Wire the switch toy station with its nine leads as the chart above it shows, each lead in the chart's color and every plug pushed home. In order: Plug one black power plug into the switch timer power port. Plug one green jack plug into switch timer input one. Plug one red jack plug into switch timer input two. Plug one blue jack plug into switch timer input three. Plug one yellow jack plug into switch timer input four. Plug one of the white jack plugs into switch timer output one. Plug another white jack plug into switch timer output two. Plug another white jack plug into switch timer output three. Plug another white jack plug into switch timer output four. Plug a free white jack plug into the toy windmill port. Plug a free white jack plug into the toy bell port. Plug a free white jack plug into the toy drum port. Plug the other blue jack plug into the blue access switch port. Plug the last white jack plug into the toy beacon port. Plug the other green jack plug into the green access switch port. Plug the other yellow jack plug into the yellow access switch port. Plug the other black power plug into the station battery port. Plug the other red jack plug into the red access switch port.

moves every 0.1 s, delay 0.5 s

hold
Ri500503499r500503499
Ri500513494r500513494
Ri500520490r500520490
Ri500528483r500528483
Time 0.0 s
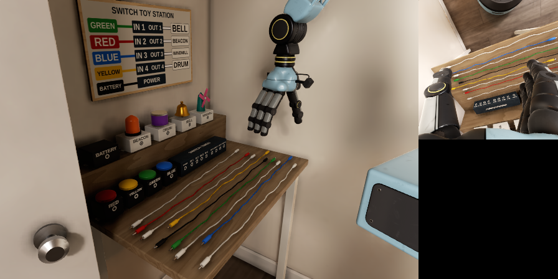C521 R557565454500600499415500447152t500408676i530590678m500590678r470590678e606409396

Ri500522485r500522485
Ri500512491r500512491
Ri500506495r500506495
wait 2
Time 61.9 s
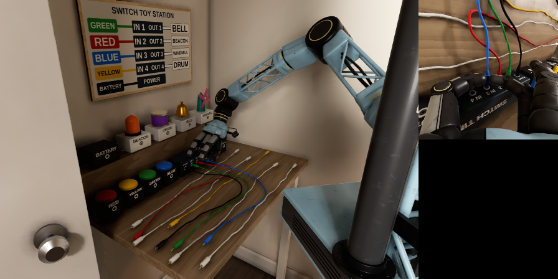C521 R498623508469584456451446432003t500484660i530594676m500511660r470595677e598503480

R492500505
Rt500525480m500463469
R495500503
R497500502
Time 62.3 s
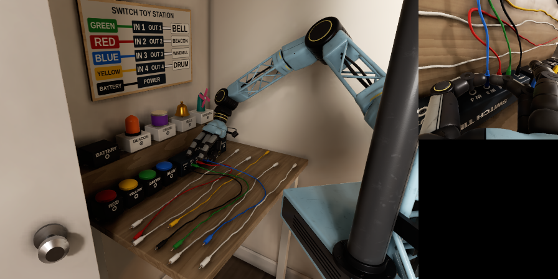C521 R498623509469584456451446432003t500484660i530594676m500511661r470595677e597504480

R496500501
R497500502
hold
hold
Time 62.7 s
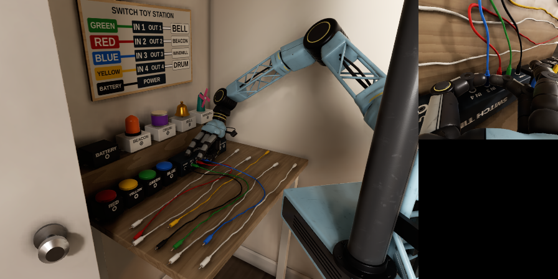C521 R497623509469584455451446432003t500484660i530594676m500511661r470595677e596505481

R498500501t500514491m500479487
R499500500t500500501m500499500
Rt500499500m500501500
hold
R500500499t500499500
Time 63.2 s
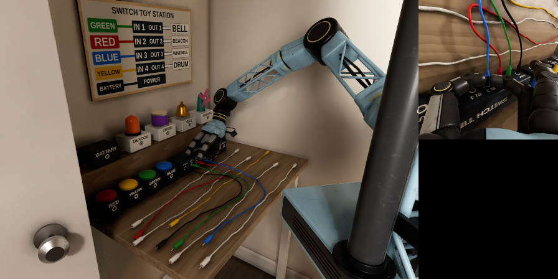C521 R497623509469584455451446432003t500484660i530594676m500511661r470595677e596504480

Rt500498500m500502500
R500500499t500494499i500502499m500505500r500502499
Rt500492499i500515492m500508500r500516491
Rt500494498i500517491r500519489
Rt500498499i500516490r500519488
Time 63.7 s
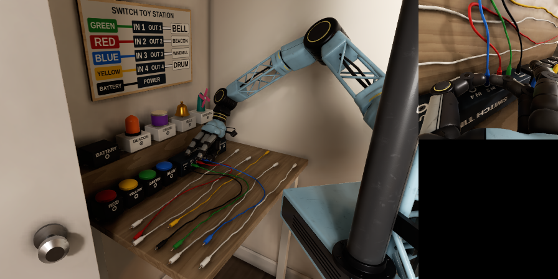C521 R496623510469584456451446432005t500483660i530594676m500511661r470595677e597504480

Rt500501499i500515489r500515489
Ri500513490r500511491
R501499500i500509494m500500499r500508494
R502497500i500505496
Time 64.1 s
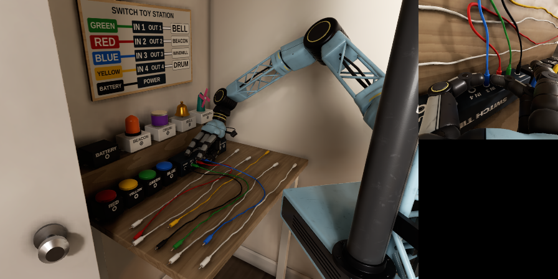C521 R496623509469584456451446432016t500478659i530602672m500517661r470603672e596504480

R505494501501500499500i500502498
R510488500502502498500
R516481498503504498500
R523474492504510497500i500501499
